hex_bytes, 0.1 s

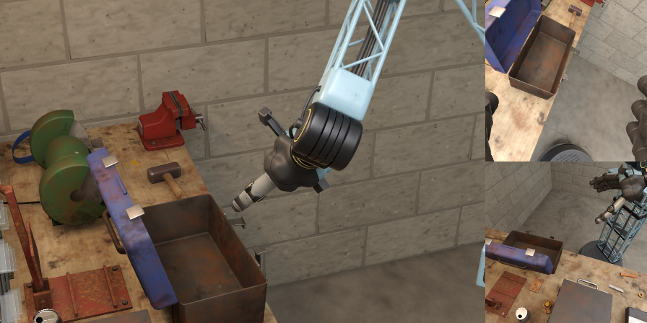R 60 772 1243, -22 68 70, 78 -31 55, 152, tips 0 -89 176, 30 87 179, 0 87 179, -30 87 179. Camera 1286, 0 51 86, 100 1 0

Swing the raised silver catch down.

81280F8A377C69F8BA1E580082E8048007CF8038007CF8038007CF803
